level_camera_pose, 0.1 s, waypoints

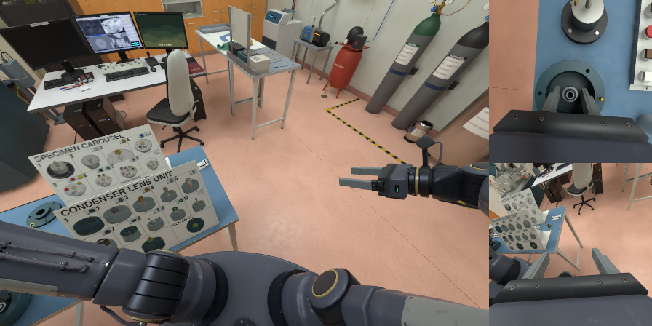R 302 393 276, -64 58 50, 74 29 61, 84. L -765 697 -14, -30 94 -16, -46 0 89, 40. Base. Camera 727, 0 77 64, 100 0 0
R575598319436558550574529561084 L309674247470594484454500589040 B500500500

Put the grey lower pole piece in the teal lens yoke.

R566603327435558550573529562054 L309668246470594484454500589040
